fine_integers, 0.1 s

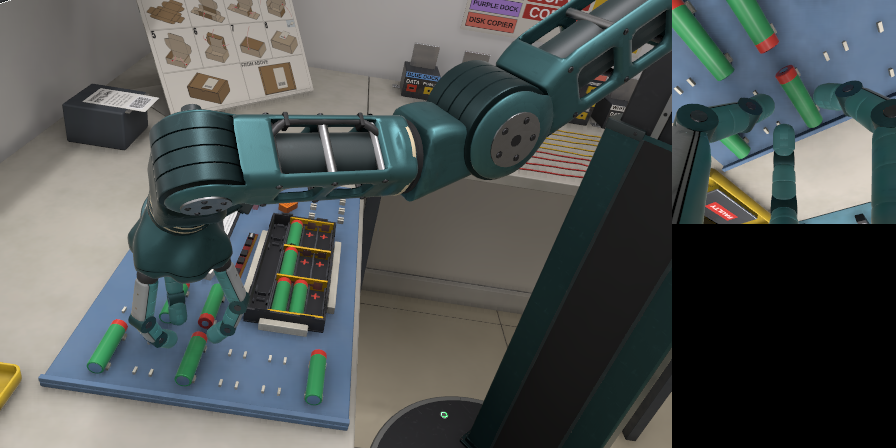R 587 -199 876, 0 0 -100, 22 97 0, 30, tips 0 -18 152, 30 17 153, -15 9 153. Base. Camera 769 194 1296, -59 -60 -54, -77 62 14
58685,-19938,87551,-3540,-31214,8,3031,0,-1764,15250,3017,1742,15258,-1549,894,15262,0,0,0

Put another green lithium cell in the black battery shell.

58706,-19844,86241,-3553,-31219,7,3056,0,-1826,15251,3038,1734,15252,-1567,889,15259,9,1,4
